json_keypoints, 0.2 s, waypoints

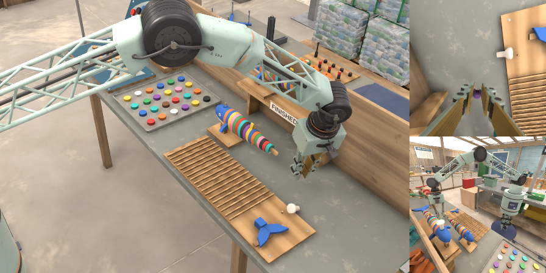R 694 -768 63, 20 16 -97, -66 75 -1, 20. Base. Camera -339 -918 1027, 70 33 -63, 43 -90 0
{"arm": {"points": [670.4, -787.2, 179.6, 707.2, -783.3, 63.7, 680.9, -753.4, 63.2]}, "base": [0.0, 0.0, 0.000]}

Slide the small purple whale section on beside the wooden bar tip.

{"arm": {"points": [672.9, -768.8, 199.2, 699.7, -751.7, 83.0, 684.2, -739.0, 83.0]}}
